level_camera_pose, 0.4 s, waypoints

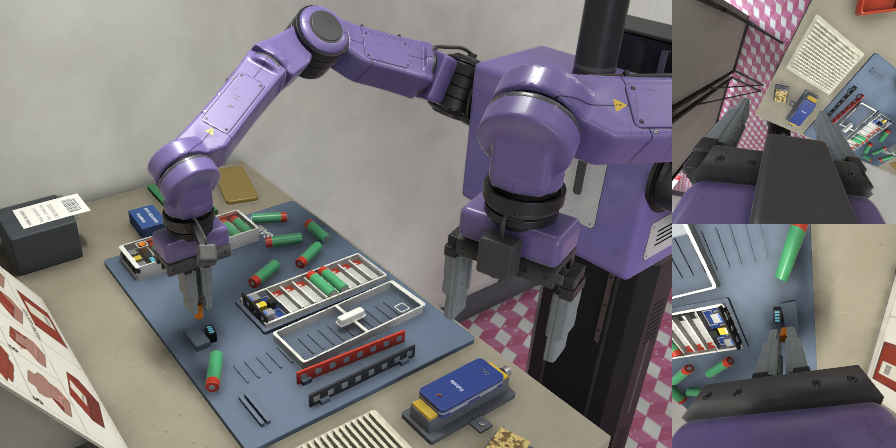R -199 636 859, -1 100 0, -82 0 -58, 11. L 164 438 557, 0 100 0, -80 0 60, 94. Base. Camera 1505, 0 51 86, 100 0 0
R450659465499600500418500442011 L541610389500600500420500560094 B500500500

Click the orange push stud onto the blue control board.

R470659483499600500418500443000 L541610389500600500421500561094
